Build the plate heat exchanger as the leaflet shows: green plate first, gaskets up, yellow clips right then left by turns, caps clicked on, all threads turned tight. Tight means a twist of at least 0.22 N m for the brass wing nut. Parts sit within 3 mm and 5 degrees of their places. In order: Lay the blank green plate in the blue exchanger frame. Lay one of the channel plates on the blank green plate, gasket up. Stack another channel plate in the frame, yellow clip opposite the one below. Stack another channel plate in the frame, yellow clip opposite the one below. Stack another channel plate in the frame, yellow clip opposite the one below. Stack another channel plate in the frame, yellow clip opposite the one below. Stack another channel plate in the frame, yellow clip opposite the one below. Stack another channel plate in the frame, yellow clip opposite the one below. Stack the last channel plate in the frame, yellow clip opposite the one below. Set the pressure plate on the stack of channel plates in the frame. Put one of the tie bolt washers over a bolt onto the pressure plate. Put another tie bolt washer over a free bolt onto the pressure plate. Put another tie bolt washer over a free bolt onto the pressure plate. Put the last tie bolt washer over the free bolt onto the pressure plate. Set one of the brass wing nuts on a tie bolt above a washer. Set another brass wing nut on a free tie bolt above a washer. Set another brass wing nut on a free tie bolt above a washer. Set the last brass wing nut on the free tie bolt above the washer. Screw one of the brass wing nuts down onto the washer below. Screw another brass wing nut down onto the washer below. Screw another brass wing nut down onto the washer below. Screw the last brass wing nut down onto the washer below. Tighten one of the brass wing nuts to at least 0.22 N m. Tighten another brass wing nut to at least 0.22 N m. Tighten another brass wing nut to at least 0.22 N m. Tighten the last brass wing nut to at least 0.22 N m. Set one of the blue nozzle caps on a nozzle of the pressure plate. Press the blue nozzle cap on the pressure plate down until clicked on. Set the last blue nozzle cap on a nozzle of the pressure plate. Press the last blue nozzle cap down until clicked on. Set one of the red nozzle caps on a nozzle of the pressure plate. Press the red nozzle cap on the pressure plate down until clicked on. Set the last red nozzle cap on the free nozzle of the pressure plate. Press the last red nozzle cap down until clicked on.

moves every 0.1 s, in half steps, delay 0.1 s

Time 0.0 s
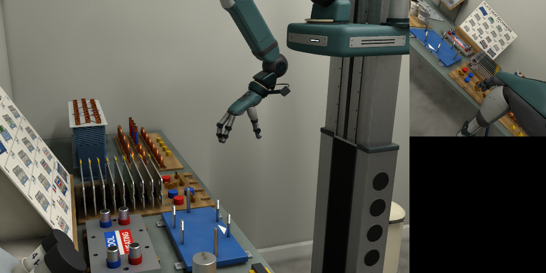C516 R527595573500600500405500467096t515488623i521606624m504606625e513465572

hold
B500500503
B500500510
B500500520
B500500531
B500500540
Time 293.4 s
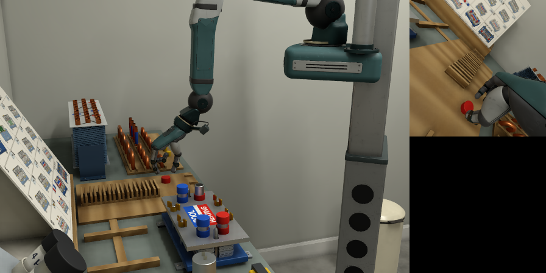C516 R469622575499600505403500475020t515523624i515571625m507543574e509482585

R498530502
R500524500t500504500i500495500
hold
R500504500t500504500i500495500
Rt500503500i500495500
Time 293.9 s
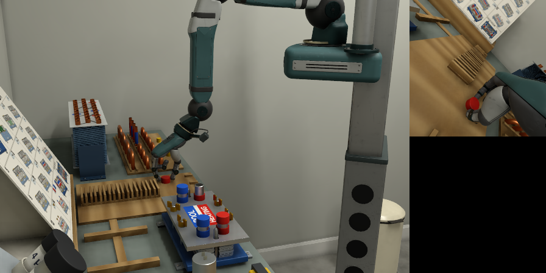C516 R469628575499600504403500476015t515526624i515567626m507543574e508488586

Rt500499500i500498499
Rt500504499i501495498m500501499
Rt500509498i501491497m500500497
R500492500t501511498i501491498
R500478500m500500497
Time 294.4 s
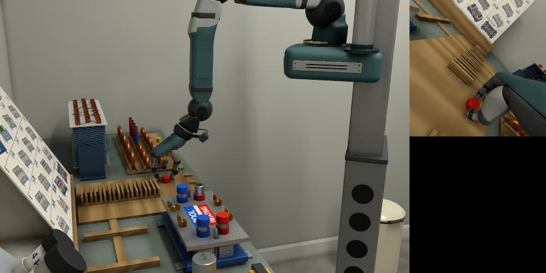C516 R469628575499600504403500476013t515526624i515565625m507543572e508488586

R506458489500498500500t501510498i501491498m500500497
R514440469500492500500m500500497
R527434438500484500500m500500497
R539442409500478500500
R548450391500474500500m500500497
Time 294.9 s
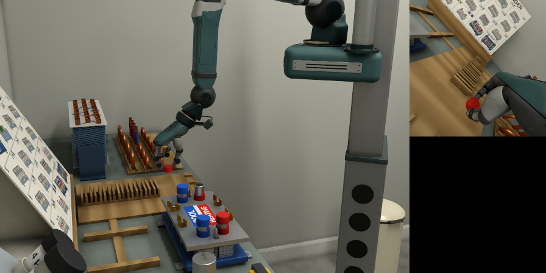C516 R473615567498600504405500468012t515527624i515565625m507544567e512477582

R549452387500472500500
R549452387500472500500m500500497
R551454384500470500500
R552462382500470500500
R554472379500472498500m500501499
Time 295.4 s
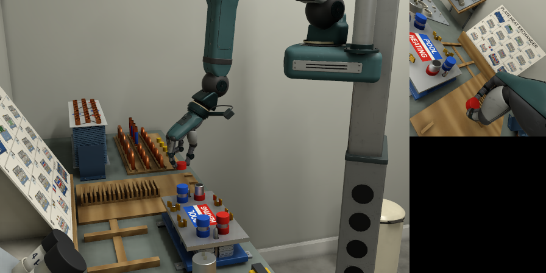C516 R484604539497600504416499446012t515527624i515565625m507544564e523466566

R554484381500472498500
R550492390498474500500
R538502415498480500500
R524512446
R513514473500496498500
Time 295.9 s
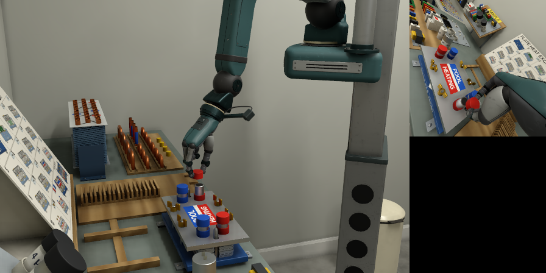C516 R495601514496600503429500429013t515527624i515565625m507544563e533463552

R506510491
hold
hold
hold
R500508500498500502500
R500516500
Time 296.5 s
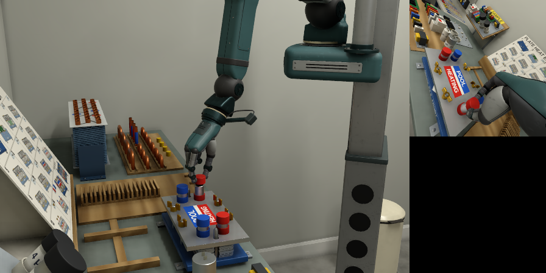C516 R496603511497600503430500429013t515527624i515565625m507544563e534466550

R500522500498500502500
R498520500t500507498i501493498
R500516502t500502500i500498500
Rt500499500i500501500
R500502500t500497500i500503500
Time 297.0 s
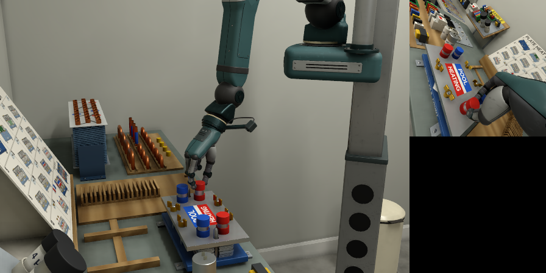C516 R496607511496600502430498429013t515527624i515565625m507544563e532470548

Rt500495500i500505500
Rt500494500i500506500m500499505
Rt500497500m500500506
R500496500m499500507
R500484500m499500506
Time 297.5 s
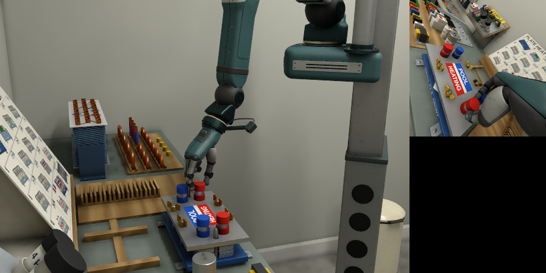C516 R496608511496600502430498429022t515521624i515572625m507544567e532470548

R498474498m500499505
R487474484497500505500
R474482472493500507500m500500502
R477502476493500507500
R488520488
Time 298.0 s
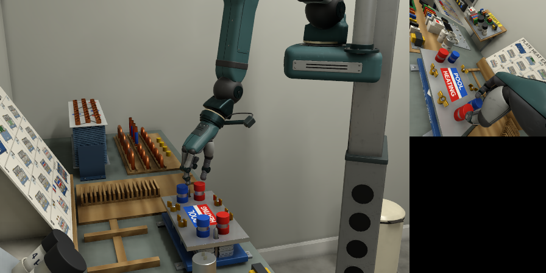C516 R493603508493600500430495429022t515521624i515573625m506543574e533467549

R497526496
R500532500
R500532500
hold
Rt502502501
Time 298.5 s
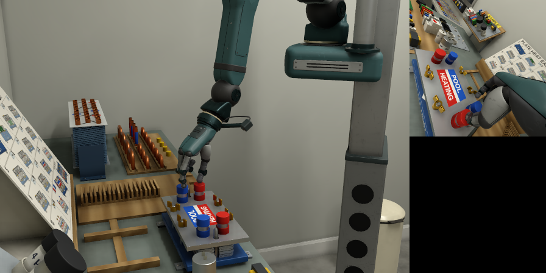C516 R492604507492600499430494429024t514520623i515573625m506543574e533470548

Rt502502502
hold
R500516500t503488502i500512500
R500490500498500502500t504475500i500524500
R505460505t504463497i500528499
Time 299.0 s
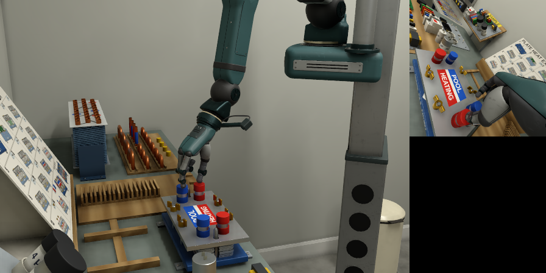C516 R492604507493600499430495429028t514519625i515579626m506543574e533469548

R520430517498500502500t503469495
R537424536t499486497i501510498
R553440551t498499500
R560456558
R563464561t499503501
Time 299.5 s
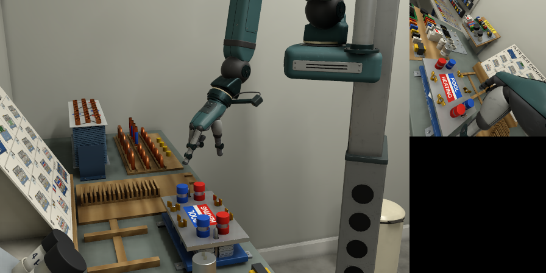C516 R500589514492600499430494428074t516485622i515605624m506543574e539455554

R556468556
R543476543
R525486524
R510494510
hold
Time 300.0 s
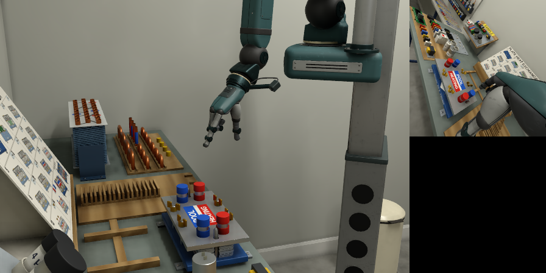C516 R511583525492600499430493429072t516488623i516605624m506543574e544446559

hold
hold
hold
hold
hold
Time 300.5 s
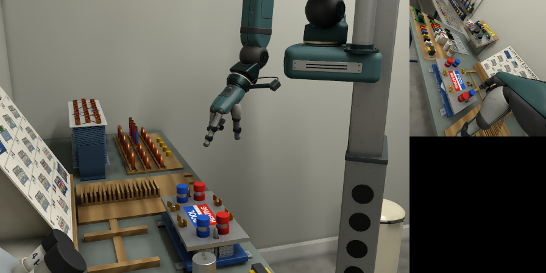C516 R511583525492600499430494429072t516488623i516605624m506543574e544445559

hold
hold
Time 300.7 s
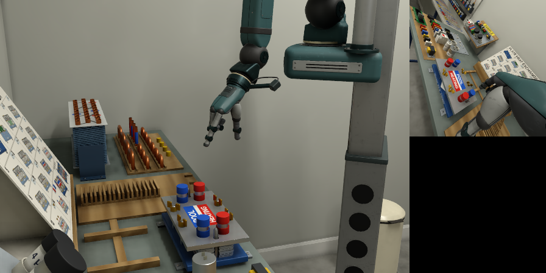C516 R511583525492600499430494429072t516488623i516605624m506543574e544445559

hold
hold
hold
hold
hold
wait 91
done
